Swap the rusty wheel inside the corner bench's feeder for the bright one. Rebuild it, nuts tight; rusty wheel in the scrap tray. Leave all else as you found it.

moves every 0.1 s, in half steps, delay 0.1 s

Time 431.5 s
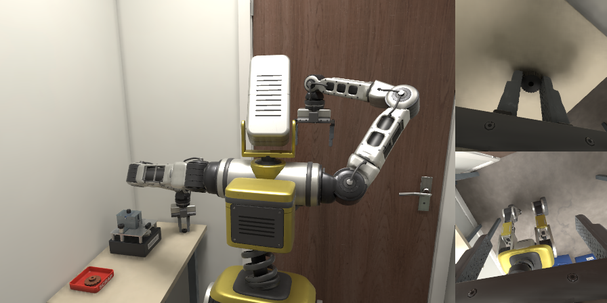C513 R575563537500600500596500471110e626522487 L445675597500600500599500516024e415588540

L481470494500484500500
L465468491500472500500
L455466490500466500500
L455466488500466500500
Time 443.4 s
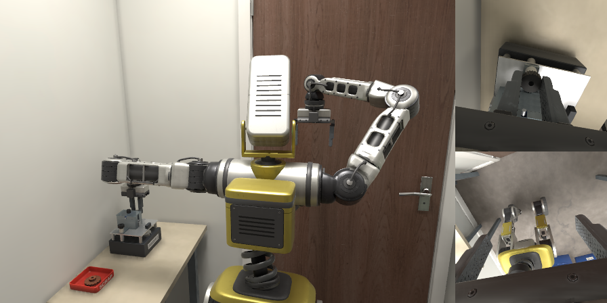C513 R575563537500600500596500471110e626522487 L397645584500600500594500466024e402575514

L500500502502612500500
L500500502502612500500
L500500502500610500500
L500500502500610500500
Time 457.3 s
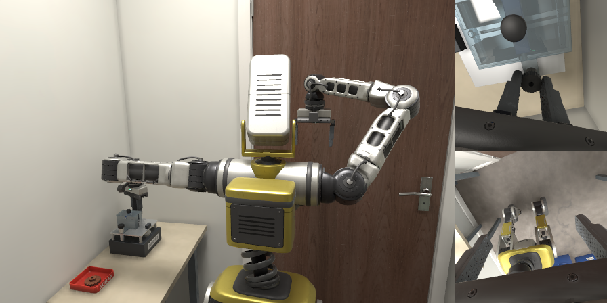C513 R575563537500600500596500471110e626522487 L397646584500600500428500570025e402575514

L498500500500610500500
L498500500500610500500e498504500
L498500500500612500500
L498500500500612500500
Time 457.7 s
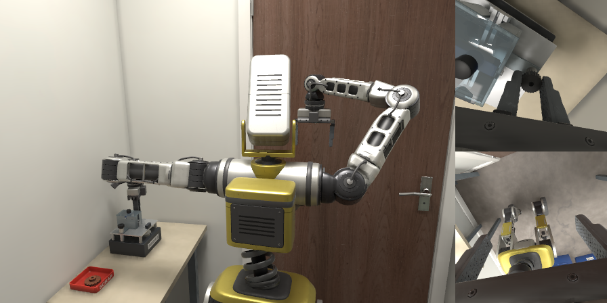C513 R575563537500600500596500471110e626522487 L397646584500600500503500600025e402575514

L498500502500610500500
L498500502500610500500
L498500502500610500500
L498500502500610500500
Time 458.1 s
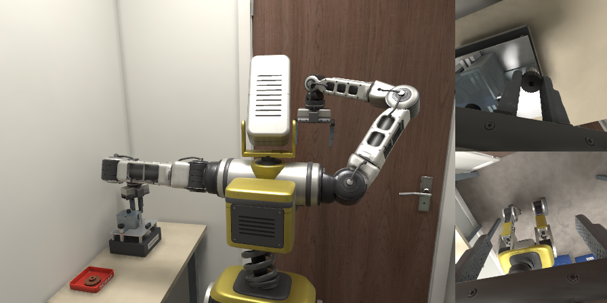C513 R575563537500600500596500471110e626522487 L397646584500600500576500564025e402575514

L498500502500610500500e498506500
L500500502500612500500
L500500502500612500500
L500500502500610500500
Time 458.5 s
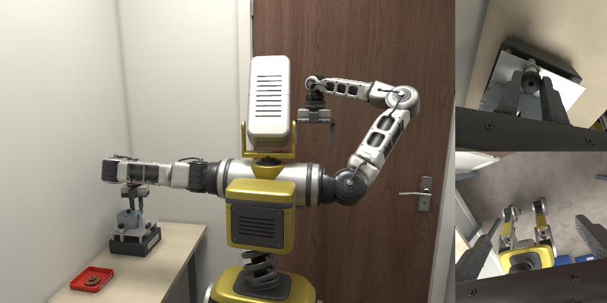C513 R575563537500600500596500471110e626522487 L397646584500600500599499486025e402575514

L500500502500610500500
L500500502500612500500
L500500502500612500500
L500500502500610500500
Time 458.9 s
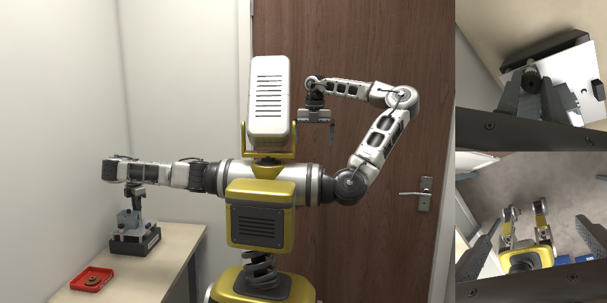C513 R575563537500600500596500471110e626522487 L396646584500600500547500412025e403575514

L500500502500610500500
L500500502500612500500
Re500498500 L500500502500612500500e500506498
L500500500500610500500
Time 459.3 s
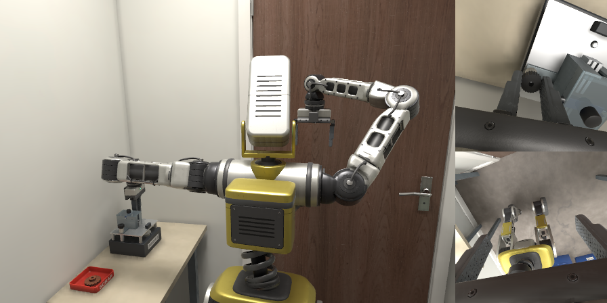C513 R575563537500600500596500471110e626522487 L396646584500600500476500403025e403574514

L500502500500610500500
L500502500500610500500
L500502500500604500500
L500502500500566500500
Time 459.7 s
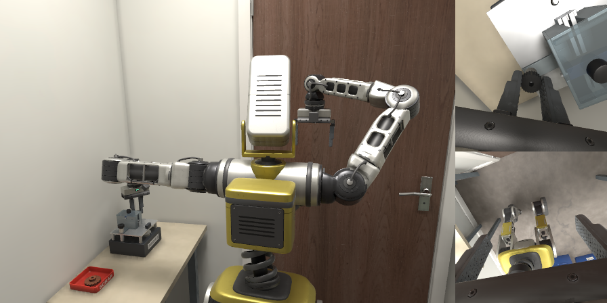C513 R575563537500600500596500471110e626522487 L396646584500600500408500461025e402575514

hold
hold
hold
L500500500500500500510
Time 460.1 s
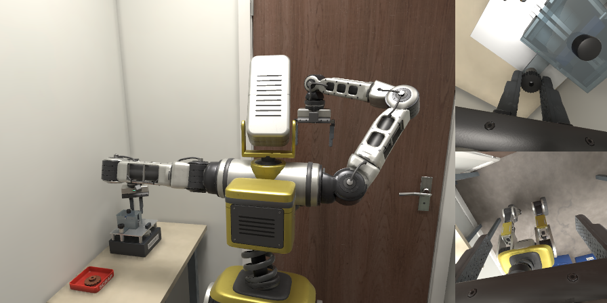C513 R575563537500600500596500471110e626522487 L397646584500600500402500479025e402575514

L500500500500500500507
hold
hold
L500500500500476500500
L500500500500432500500
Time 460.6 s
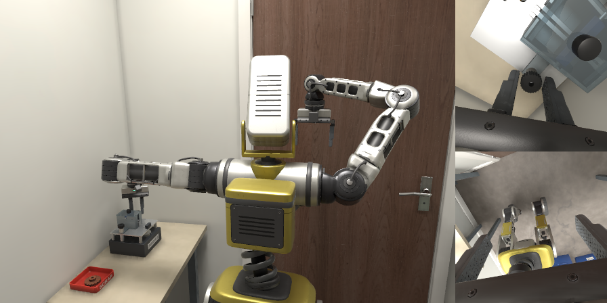C513 R575563537500600500596500471110e626522487 L397646584500600500403500477032e402575514

L500500500500402500500
L500500500500394500500
L500500500500394500500
L500500500500394500500e498504498
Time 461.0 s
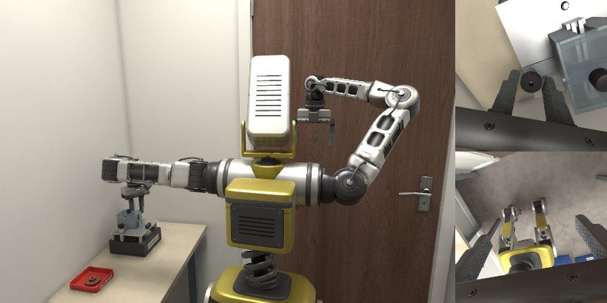C513 R575563537500600500596500471110e626522487 L396646584500600500441500419032e403575514

L500500502502394500500
L500500500502392500500
L500500500500392500500
L500500500500394500500
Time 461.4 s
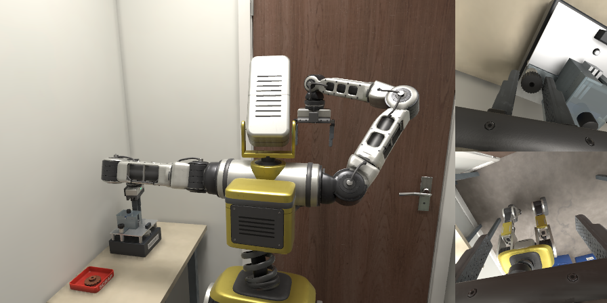C513 R575563537500600500596500471110e626522487 L396646584500600500518500402032e402575514

L500500500500394500500
L500498500500392500500
L500500500500392500500
L500500500500394500500e498504498
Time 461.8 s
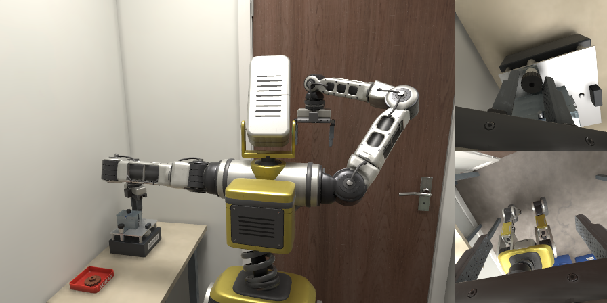C513 R575563537500600500596500471110e626522487 L396646584500600500578500437032e403575514

L500500500502394500500
L500500500500394500500
L500500500500392500500
L502500500500392500500
